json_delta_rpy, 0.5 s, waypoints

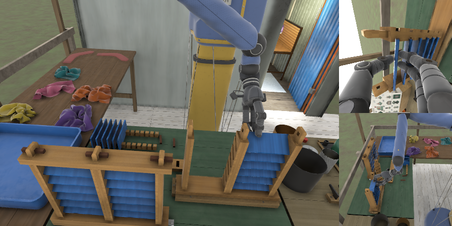R 867 3 1125, 81 4 -58, -58 1 -81, 10, tips 0 -16 176, 15 17 178, -15 16 178. Base. Camera 1442 -305 1613, -81 -2 -59, -5 100 4

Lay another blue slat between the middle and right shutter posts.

{"arm": {"position": {"x": -49.5, "y": -12.3, "z": 20.0}, "grip": 0.09, "thumb": {"thumb_x": 0.0, "thumb_y": -2.1, "thumb_z": 0.0}, "index": {"index_x": 0.0, "index_y": 0.3, "index_z": 1.0}, "middle": {"middle_x": 0.0, "middle_y": -0.1, "middle_z": -0.2}}}
